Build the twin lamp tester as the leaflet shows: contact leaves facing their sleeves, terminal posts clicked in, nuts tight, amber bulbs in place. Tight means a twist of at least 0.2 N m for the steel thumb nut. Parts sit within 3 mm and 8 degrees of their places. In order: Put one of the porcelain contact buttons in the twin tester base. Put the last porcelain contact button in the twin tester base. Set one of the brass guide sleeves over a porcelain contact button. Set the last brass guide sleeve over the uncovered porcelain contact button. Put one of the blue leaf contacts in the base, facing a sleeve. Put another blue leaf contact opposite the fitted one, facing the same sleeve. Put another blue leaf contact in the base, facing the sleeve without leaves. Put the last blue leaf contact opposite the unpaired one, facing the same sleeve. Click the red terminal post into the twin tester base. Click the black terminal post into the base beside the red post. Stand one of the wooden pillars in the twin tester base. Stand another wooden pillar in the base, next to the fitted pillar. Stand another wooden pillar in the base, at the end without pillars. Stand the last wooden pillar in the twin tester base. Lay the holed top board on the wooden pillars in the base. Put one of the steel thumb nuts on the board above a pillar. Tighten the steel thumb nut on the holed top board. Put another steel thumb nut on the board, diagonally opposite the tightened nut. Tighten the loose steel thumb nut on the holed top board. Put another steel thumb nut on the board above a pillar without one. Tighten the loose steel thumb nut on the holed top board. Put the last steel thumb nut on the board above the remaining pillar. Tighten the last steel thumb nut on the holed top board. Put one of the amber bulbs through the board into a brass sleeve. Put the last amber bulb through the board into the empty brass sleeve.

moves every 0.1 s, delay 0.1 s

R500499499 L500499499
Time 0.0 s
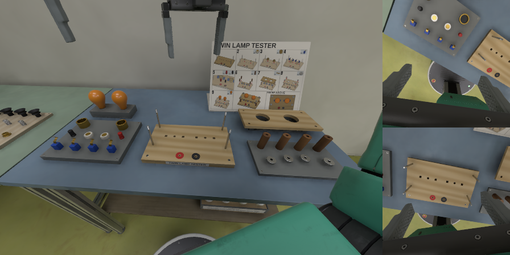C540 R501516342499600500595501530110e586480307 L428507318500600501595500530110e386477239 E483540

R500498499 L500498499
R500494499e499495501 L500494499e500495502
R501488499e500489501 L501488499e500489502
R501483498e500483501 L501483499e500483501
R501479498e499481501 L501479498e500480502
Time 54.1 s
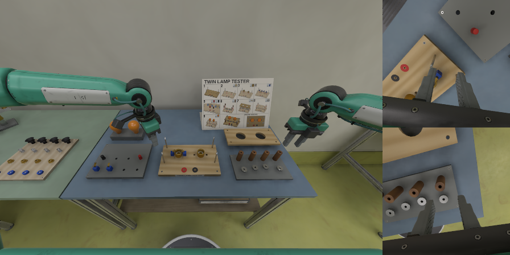C542 R605604339500600500600500494038e656542261 L454599338500600501437499578033e370526302 E500542

L443490485500481500500e459508456
L443490486499482500500e461511454
L443491486499482500500e465514453
L443493486500481501500
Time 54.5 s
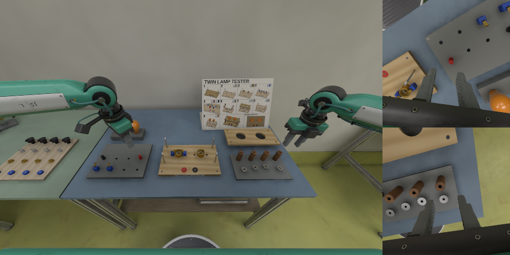C542 R605604339500600500600500494038e656542261 L433595334501600501421500561033e356529287 E500542

L443497486500479501500
L449510487499477501500
L459528489499475501500
L473544493500475501500
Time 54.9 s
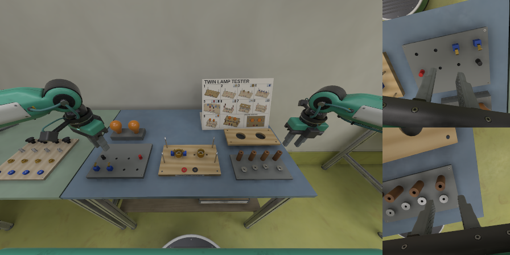C542 R605604340500600500600500494038e656542262 L410599328500600500404500529033e342542264 E500542

L487552496500478501500e496515495
L496548498500483500500e500508503
L499537499500489500500e501507506
L500522499501494500500e500507503
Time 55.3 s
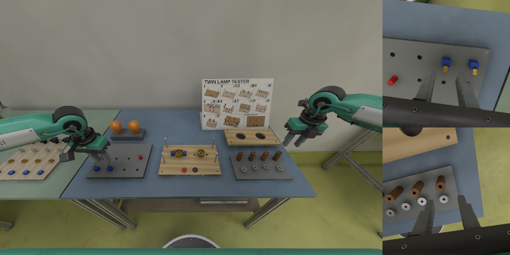C542 R605604339500600500600500494038e656542262 L406619327500600500400500504033e341547263 E500542

L500509499501497500500e500504502
hold
hold
hold
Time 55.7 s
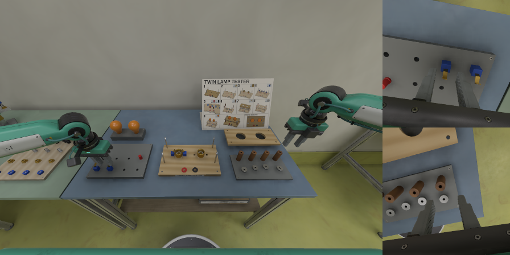C542 R605604339500600500600500494038e656542262 L406621327500600500400500501033e341548263 E500542

L500509499
L500519498500499500500
L500524498
L500520499
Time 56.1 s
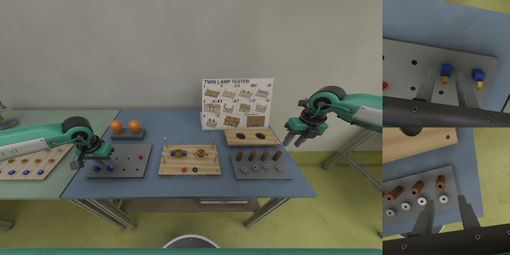C542 R605604339500600500600500494038e656542262 L406628327500600500400500500033e341550264 E500542

L500512499
hold
L500499499500500500500
L500499499500500500476
